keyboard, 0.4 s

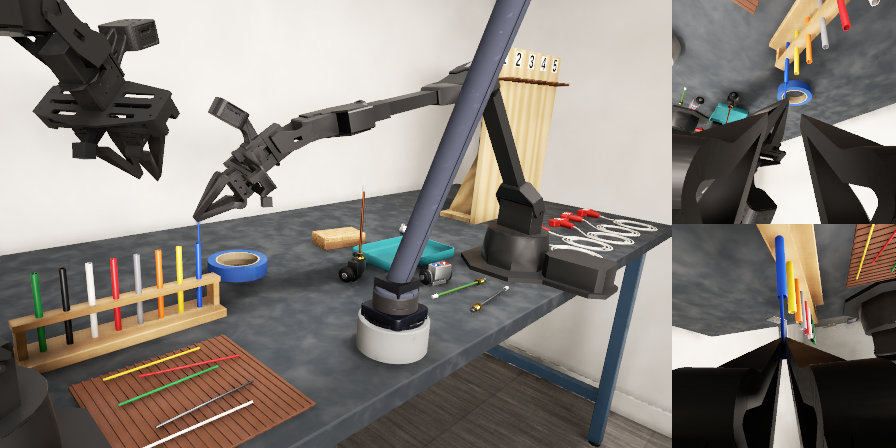R -189 178 676, -72 60 -36, 45 0 -89, 1. L -221 98 568, 20 74 64, -96 1 29, 24. Camera 1140, 1 26 96, 100 -5 0

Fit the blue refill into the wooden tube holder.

R> a1 f26 x1 L> x1
